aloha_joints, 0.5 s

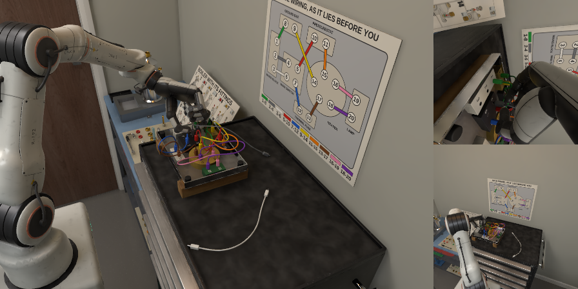R joints -47 22 101 -87 88 32, 560 216 92, 0 -73 -68, 100 -1 0, 3, tips 24 49 154, 25 85 156, 8 62 105, -14 57 94, -31 56 84. Torso joints 527. Base. Camera 238 -651 740, 34 72 -60, 91 -42 0
[-0.814, 0.376, 1.755, -1.510, 1.537, 0.558, 0.02, 0.024, 0.049, 0.154, 0.025, 0.085, 0.156, 0.008, 0.062, 0.105, -0.014, 0.057, 0.094, -0.031, 0.056, 0.084, 0.527, 0.000, 0.000, 0.000]

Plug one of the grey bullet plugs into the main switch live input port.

[-0.816, 0.378, 1.753, -1.513, 1.541, 0.557, 0.00, 0.024, 0.055, 0.154, 0.026, 0.078, 0.157, 0.008, 0.062, 0.106, -0.014, 0.057, 0.094, -0.030, 0.056, 0.084, 0.527, 0.000, 0.000, 0.000]
